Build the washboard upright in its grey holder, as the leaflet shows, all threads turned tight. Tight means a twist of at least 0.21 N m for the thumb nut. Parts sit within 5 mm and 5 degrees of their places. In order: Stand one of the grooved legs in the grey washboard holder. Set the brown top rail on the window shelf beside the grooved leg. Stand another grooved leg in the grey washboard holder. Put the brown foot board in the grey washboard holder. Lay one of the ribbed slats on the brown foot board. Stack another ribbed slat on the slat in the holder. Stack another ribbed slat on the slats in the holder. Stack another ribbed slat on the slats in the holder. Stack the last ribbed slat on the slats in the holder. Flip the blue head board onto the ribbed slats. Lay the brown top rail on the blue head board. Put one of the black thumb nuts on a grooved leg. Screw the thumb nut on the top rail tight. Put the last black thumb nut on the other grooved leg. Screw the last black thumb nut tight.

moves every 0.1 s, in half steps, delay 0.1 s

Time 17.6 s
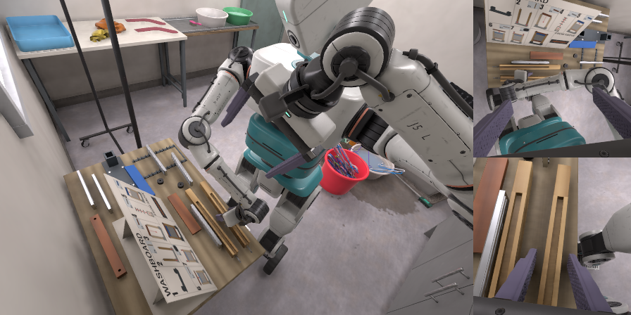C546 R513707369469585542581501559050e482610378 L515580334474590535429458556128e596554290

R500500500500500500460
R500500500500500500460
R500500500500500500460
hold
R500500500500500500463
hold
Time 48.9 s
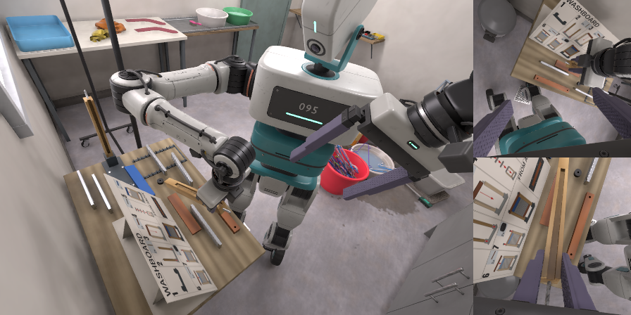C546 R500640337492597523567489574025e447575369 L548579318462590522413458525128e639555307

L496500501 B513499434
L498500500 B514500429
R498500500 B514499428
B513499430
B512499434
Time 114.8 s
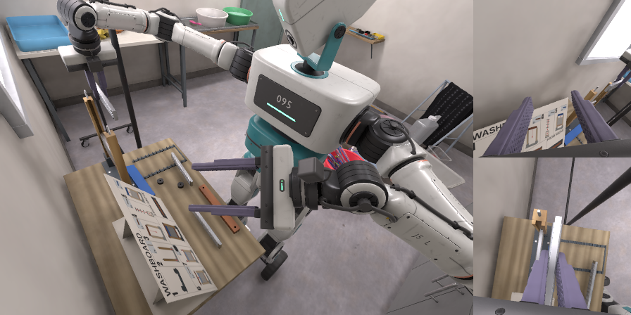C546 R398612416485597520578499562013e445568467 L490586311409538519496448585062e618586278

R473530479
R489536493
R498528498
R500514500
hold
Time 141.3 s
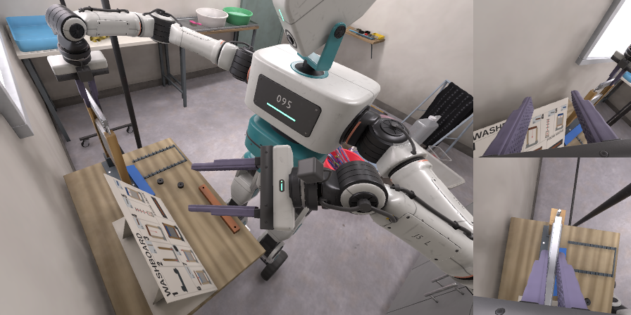C546 R393618412483597520578500563013e443567461 L490586311409538519496448585062e619586278

R499500504509500507500
R500506502
R500512500
R502512498
R503506496
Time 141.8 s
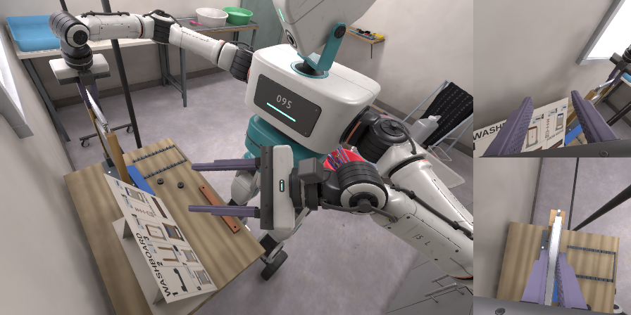C546 R393620412480595524578500563013e443568461 L490586311409538519496448585062e619586278

R503506496498500496500
R504508498495500495500e503496506
R500510500496500497500
R500510500496498497500
R500510502
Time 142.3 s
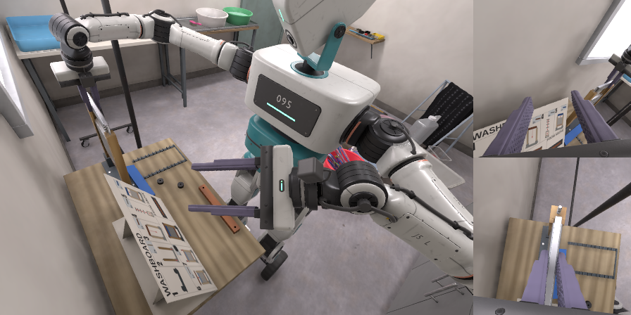C546 R394622411483596521578500563013e443567461 L490586311409538519496448585062e619586278

R498508502
hold
hold
hold
R500514500
R500532500
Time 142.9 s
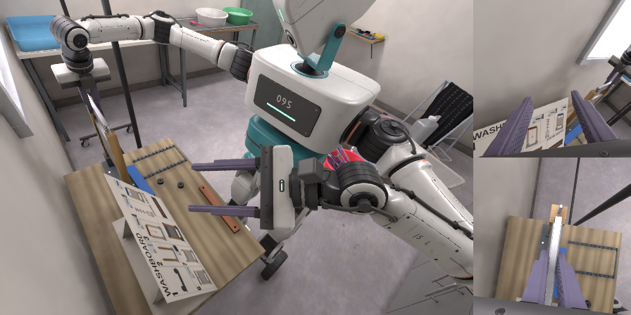C546 R394623412484597520577500563013e443568462 L490586311409538519496448585062e619586278

R500554500
R500568500
R500562500
R500544500
R502524500498500500500
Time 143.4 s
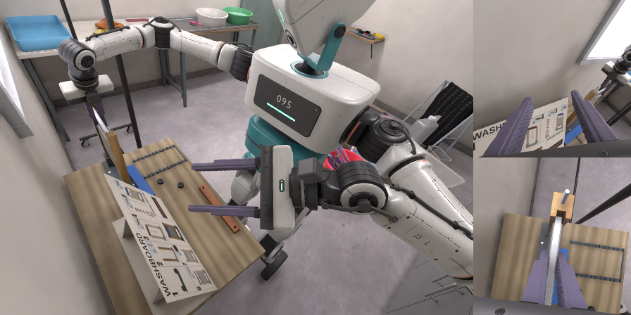C546 R394637412484596521577500563013e443573463 L490586311409538519496448585062e619586278

R500510500
R500504502
hold
hold
R500500500
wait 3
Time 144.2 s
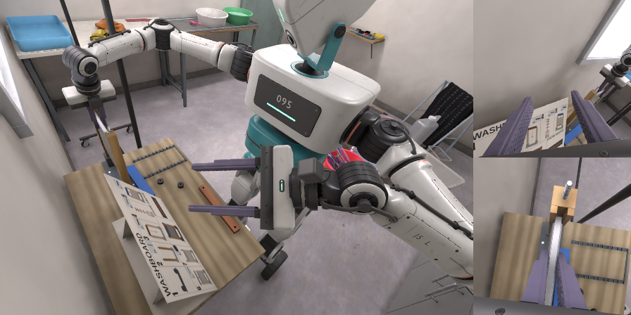C546 R394640412483597520577500563013e443574463 L490586311409538519496448585062e619586278

R500502500500500500515
hold
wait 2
R500498500
R500490500
R500478500500500500529
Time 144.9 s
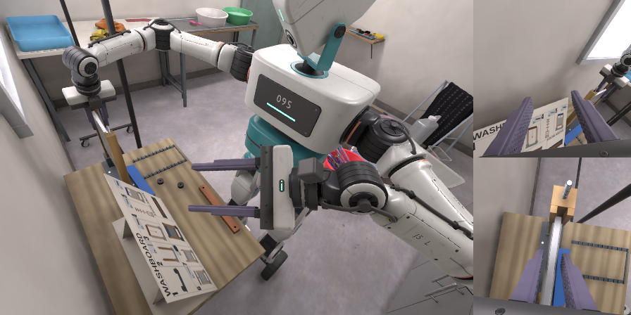C546 R394640412483597520577500563028e443574463 L490586311409538519496448585062e619586278

R503456506500498502500
R508434513499496504500
R529434524500494502500
R553452537502494500500
R562494540
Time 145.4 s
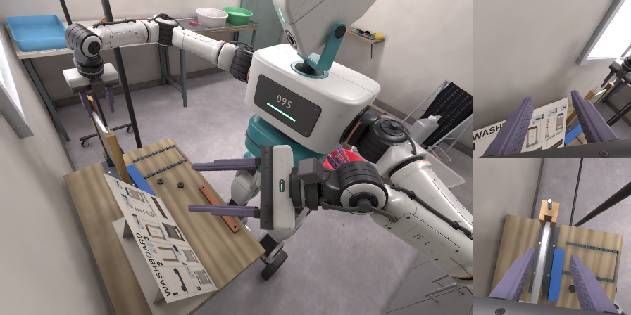C546 R398627415481596519575502566057e445572468 L490586311409538519497448585062e619586278

R561536538502502500500
R557568533500504500500
R550586528498506500500
R543592523494506501500
R539594517492504501500
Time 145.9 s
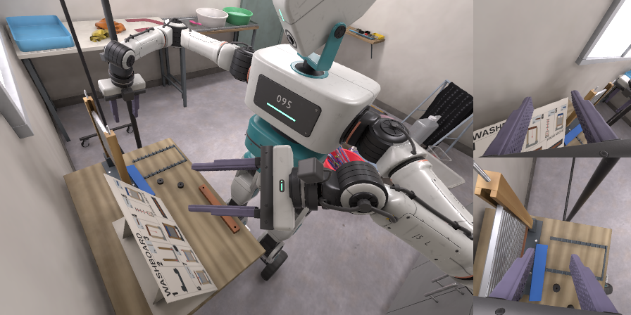C546 R413641425480596519577503564057e451577482 L490586311409538519496448585062e619586278

R521598503488500500500
R500600486482496500500
R488602473478494503500
R484602468476494503500
R480600466474494503500
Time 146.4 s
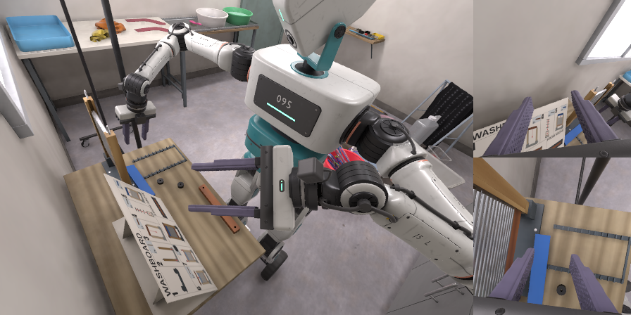C546 R416668422478598504575514564057e455582488 L490586311409538519496448585062e619586278

R480600466474494503500e488508487
R482598468476494503500e485508480
R482590472478494503500e482516472
R488570481484496502500e485518474
R493544489
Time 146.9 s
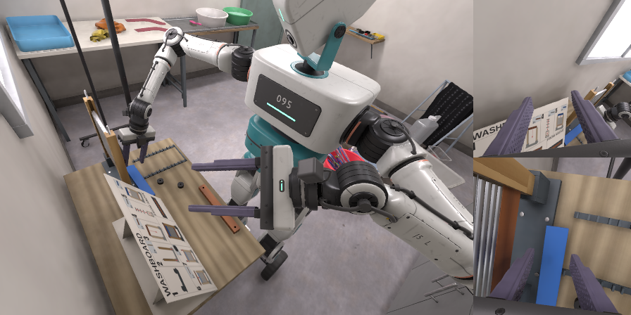C546 R411695415477596483572528564057e452585482 L490586311409538519496448585062e619586278

R498522496496498501500
hold
hold
hold
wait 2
R500498498
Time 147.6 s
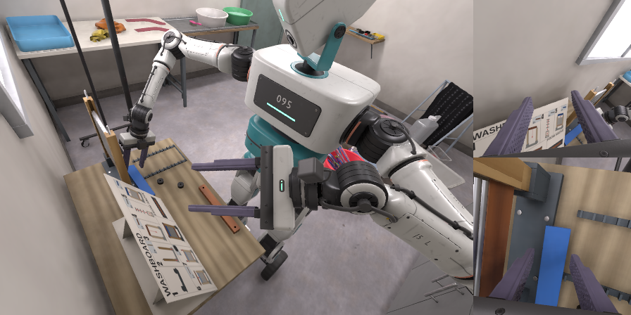C546 R411699414477595480571530564057e450587480 L490586311409538519496448585062e619586278

hold
hold
hold
R498508500
R498518498
R498530496502500502500
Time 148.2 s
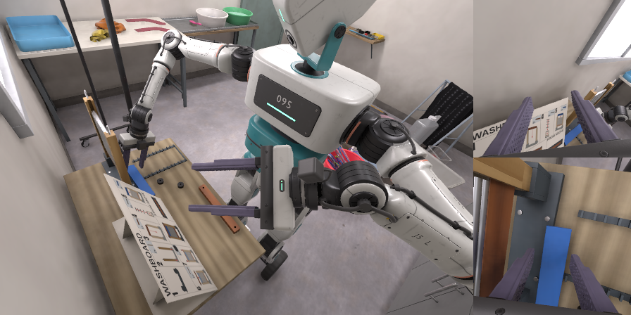C546 R410700414477595480571530564057e450587480 L490586311409538519496448585062e619586278

R496534497
R496530499
R496520501
hold
R498504500500502500460
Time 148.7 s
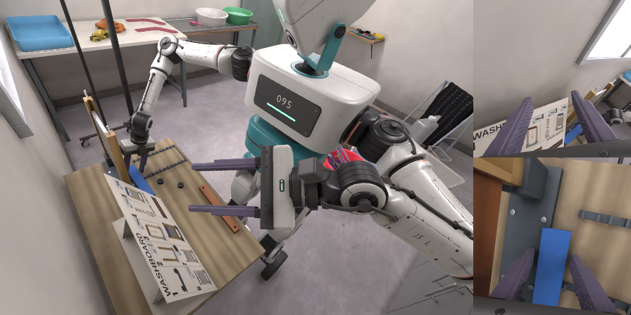C546 R410706413476595481571530564057e448590475 L490586311409538519496448585062e619586278

R498504500500500500460
R500504500498500500460
hold
R498502498500500502460
R498502500500500500490
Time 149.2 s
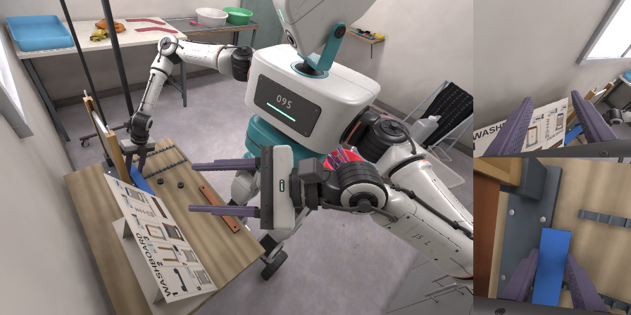C546 R410707413476595481571531563043e448590475 L490586311409538519496448585062e619586278

R500500500500500500490
R500492500500500500490
R500480500
R500462500
R500450500
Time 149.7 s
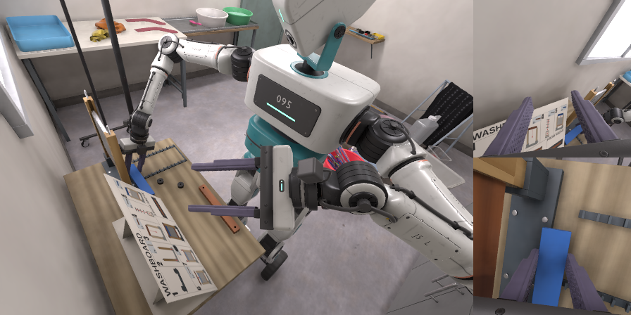C546 R410704413476595481571530563043e449589476 L490586311409538519496448585062e619586278

R500456500
R500472498
R500488498
hold
R500498500
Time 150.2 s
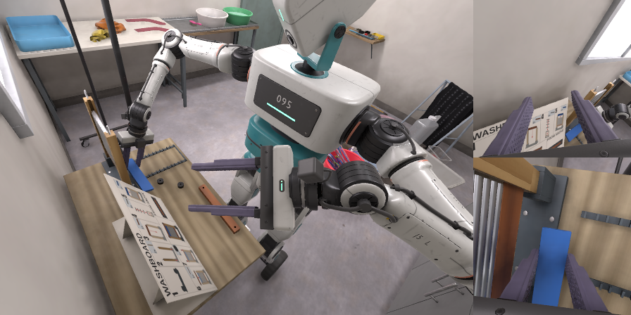C546 R410696413476595481571530563043e451586481 L490586311409538519496448585062e619586278

hold
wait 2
R511490507
R526476511 L500502502500500500472
R545456506497498494500 L500512512504502498500
R560442496494496489500 L495526525509504493500
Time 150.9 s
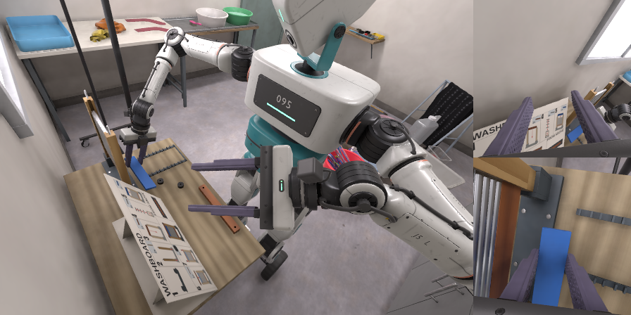C546 R413692414477595481571530564043e453585484 L490586311409538520496448585062e619586278

R568434481490496485500 L491546541519506490500
R570430467488494481500 L489562556524506485500
R572430461487492477500 L488568566526508483500
R569430459485492478500 L489568568526508483500
R564432451485494478500 L488570566526508483500
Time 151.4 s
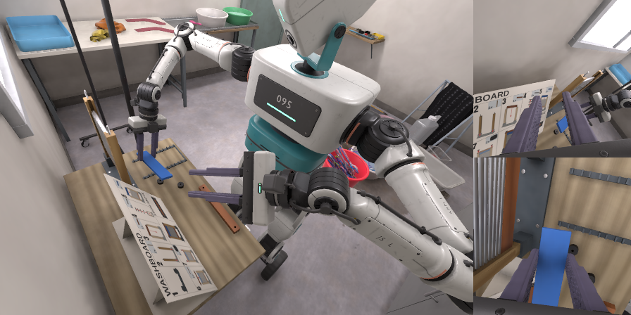C546 R432673407493595470572526565043e460582493 L487601325416544533494432573034e612591277

R559436444487494479500 L488570566526510485500
R556442432490492483500 L488568566528510484500e462532505
R549446425490494485500 L490568566528508482500
R546446421490496483500 L490566566526508483500
R545450426490496485500e466488458 L490564564524508483500
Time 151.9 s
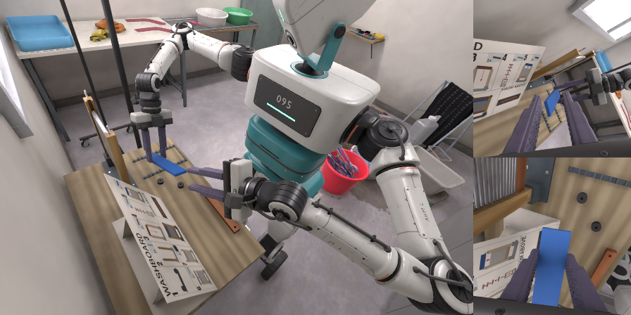C546 R447657390510591460572521566043e457582490 L484620344427546551487417555034e602600278

R535460443493496489500 L492548547519506488500
R523474463495496493500 L496532531513504492500
R510488483 L498516516
R503496496498500498500 L499504504502500498500
L500500500
